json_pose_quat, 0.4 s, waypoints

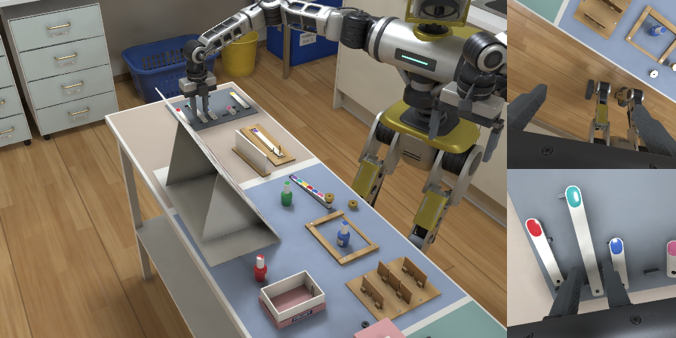R 352 -596 29, 0 0 -100, -95 31 0, 28. L 375 255 302, 0 0 -100, 0 -100 0, 110. Base. Camera 1351 576 950, -58 -54 -61, -68 73 -1
{"right": {"position": [0.352, -0.596, 0.029], "rotation": [0.002, 0.589, -0.808, 0.000], "gripper": 0.028}, "left": {"position": [0.375, 0.255, 0.302], "rotation": [0.000, 1.000, 0.000, 0.000], "gripper": 0.110}, "base": [0.000, 0.000, 0.000]}

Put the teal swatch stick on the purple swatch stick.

{"right": {"position": [0.352, -0.596, 0.019], "rotation": [0.000, 0.592, -0.806, -0.001]}}
